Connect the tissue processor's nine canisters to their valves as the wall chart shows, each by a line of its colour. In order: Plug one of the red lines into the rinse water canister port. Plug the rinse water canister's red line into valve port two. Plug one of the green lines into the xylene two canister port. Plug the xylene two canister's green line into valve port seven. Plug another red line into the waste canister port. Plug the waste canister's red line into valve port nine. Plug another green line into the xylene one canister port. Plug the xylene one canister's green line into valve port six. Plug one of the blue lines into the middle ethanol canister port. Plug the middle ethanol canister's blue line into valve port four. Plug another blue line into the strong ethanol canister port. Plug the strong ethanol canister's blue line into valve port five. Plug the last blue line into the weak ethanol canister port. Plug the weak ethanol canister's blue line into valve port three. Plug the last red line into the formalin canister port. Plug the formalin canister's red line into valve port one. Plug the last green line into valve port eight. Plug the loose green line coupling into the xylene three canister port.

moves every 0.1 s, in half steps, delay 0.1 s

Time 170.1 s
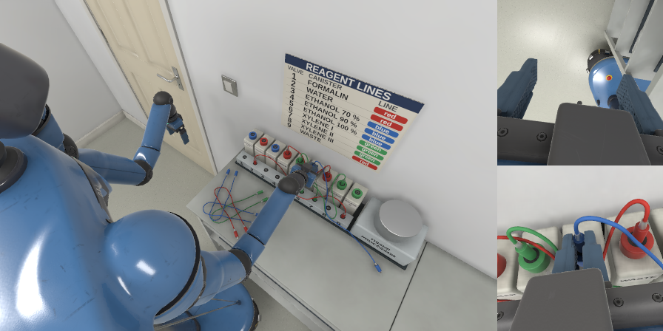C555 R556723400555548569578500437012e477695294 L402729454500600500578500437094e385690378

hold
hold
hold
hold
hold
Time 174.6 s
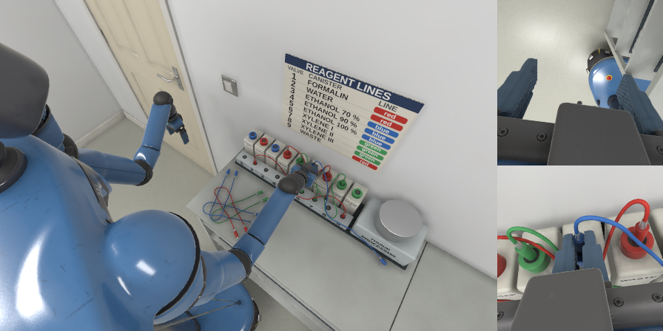C555 R556723400555548569578500437012e477695294 L402729454500600500578500437094e385690378

hold
hold
hold
hold
hold
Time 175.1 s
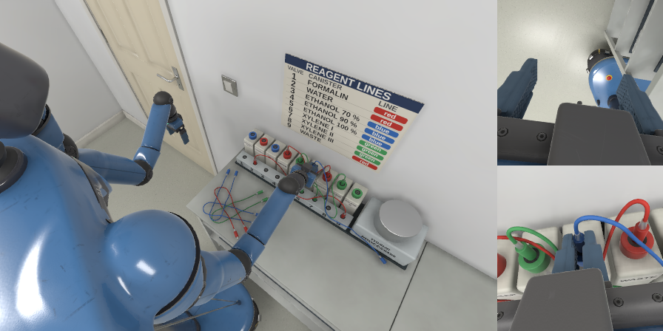C555 R556723400555548569578500437012e477695294 L402729454500600500578500437094e385690378

hold
hold
hold
hold
hold
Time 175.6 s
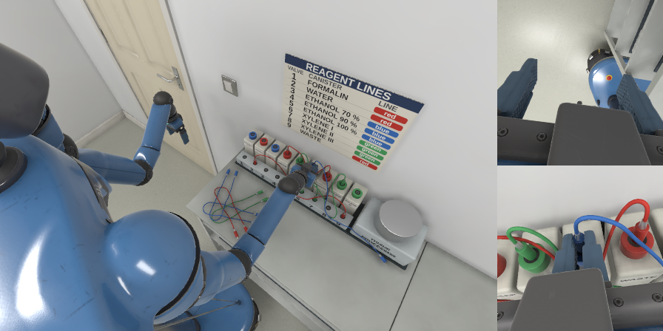C555 R556723400555548569578500437012e477695294 L402729454500600500578500437094e385690378

hold
hold
hold
hold
hold
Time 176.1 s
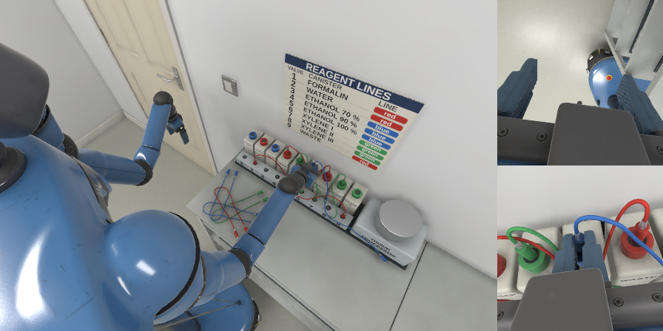C555 R556723400555548569578500437012e477695294 L402729454500600500578500437094e385690378

hold
hold
hold
hold
hold
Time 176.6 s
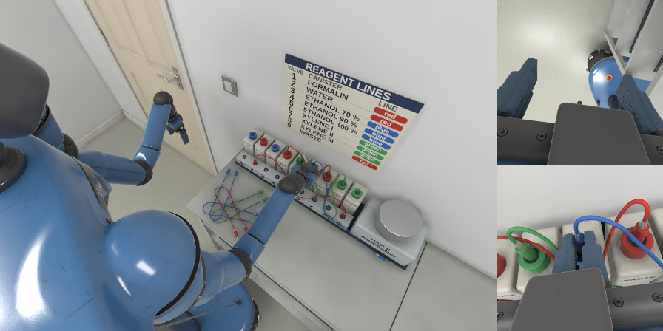C555 R556723400555548569578500437012e477695294 L402729454500600500578500437094e385690378

R499492498503500497522 L510492486512500491490
R499492496 L521484469523500481468
R488488483 L533474450538500469500
R475486466 L541464438548500461460
R456494444 L546460432551500458460
